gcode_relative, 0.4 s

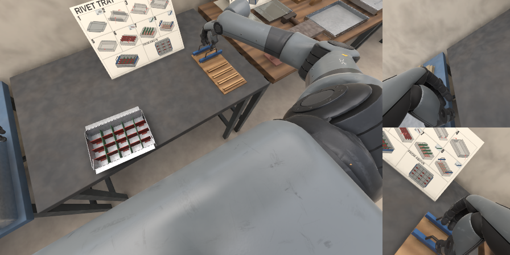R 655 -446 904, 2 2 -100, 100 8 2, 29, tips 17 24 123, 26 70 124, 6 70 124, -13 40 66. L 597 414 949, 0 0 -100, -96 -28 0, 12, tips 16 -32 123, 25 -61 125, 6 -61 125, -13 -40 67. Base. Camera 103 -31 1457, 36 -21 -91, -50 -87 0

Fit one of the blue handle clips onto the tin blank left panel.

T1 G91 G1 X0.9 Y-1.8 Z0.5 A0.0 B0.0 C0.0 S29.0
